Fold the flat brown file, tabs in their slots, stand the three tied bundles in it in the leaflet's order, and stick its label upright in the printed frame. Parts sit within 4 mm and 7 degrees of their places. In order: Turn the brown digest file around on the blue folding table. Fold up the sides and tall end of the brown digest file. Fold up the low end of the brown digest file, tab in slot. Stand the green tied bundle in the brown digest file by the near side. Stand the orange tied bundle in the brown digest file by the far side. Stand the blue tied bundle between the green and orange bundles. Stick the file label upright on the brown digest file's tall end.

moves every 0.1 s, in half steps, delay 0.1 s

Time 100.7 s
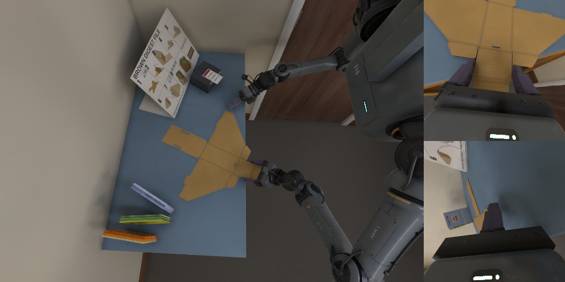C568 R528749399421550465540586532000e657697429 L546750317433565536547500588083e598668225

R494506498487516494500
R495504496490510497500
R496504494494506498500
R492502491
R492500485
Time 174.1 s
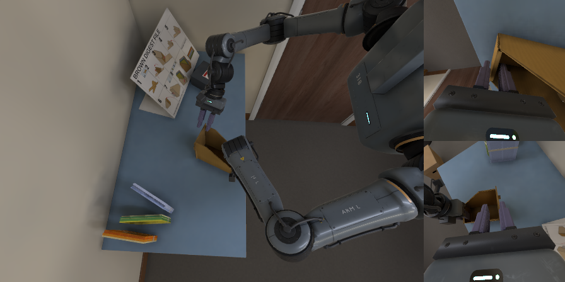C568 R498695344474579444409500542024e565661432 L533739326509598519409500542022e547640249

R502500528 L500500527 B500514500
R502500526 L502500526 B500513500
R500500525 L500500525e493498521 B500512500
R502500521 L502500521e493498521 B500511500
R501500517 L501500517e495498515 B500509500
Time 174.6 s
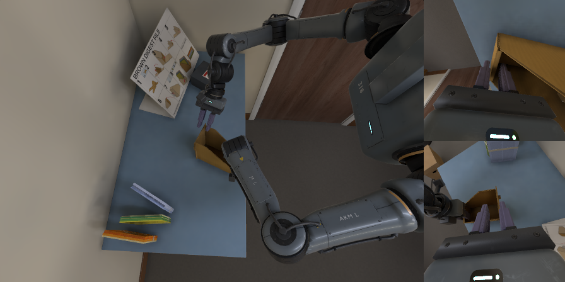C568 R498695343474579444409500542024e567660429 L533739325509598519409500542022e545640248

R500502513 L500500513 B500506500
R499502508 L499498508 B500504500
R500500506
L499500502
hold
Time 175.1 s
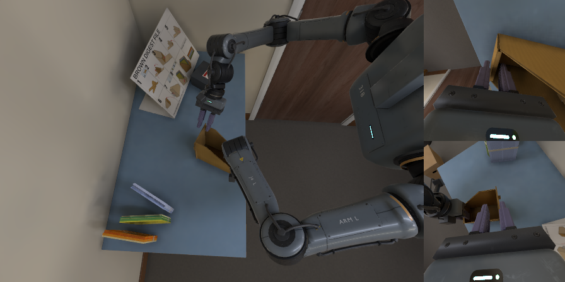C568 R498695343474579444409500542024e568660429 L533738325509598519409500542022e544640248

R500500500
hold
hold
hold
R509496526497510501500e518494535 L501500498500502500500
